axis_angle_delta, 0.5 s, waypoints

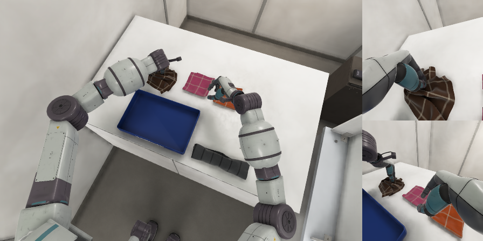R 901 42 934, -13 53 -84, 92 37 10, 11, tips 22 36 153, 23 81 155, 9 54 93. L 963 369 854, -2 -2 -100, -67 -74 3, 0, tips 18 -47 153, 25 -62 154, 9 -56 78. Base. Camera 404 -83 1847, 30 20 -93, 45 -89 -4

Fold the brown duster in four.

right position: 0.0 0.0 0.0; gripper: 1.1; thumb: 0.0 -0.1 0.0; index: 0.0 0.0 0.0; middle: 0.0 0.0 0.0
left position: -0.3 -0.2 3.1; rotation: -0.13 -0.73 -0.67 2.0; gripper: 0.0; thumb: 0.4 -1.3 -0.4; index: 0.2 1.2 -0.5; middle: 0.0 0.0 0.0
base: 0.0 0.0 0.0
